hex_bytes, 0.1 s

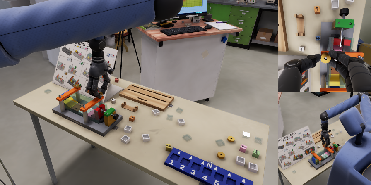R -194 591 936, -3 100 -2, -54 -3 -84, 21, tips 0 -22 176, 15 21 177, -15 22 178. Base. Camera 727, 1 53 85, 100 -2 0

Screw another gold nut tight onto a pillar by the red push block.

80D8088018047EFA46F61800800800800800800800800800800800800
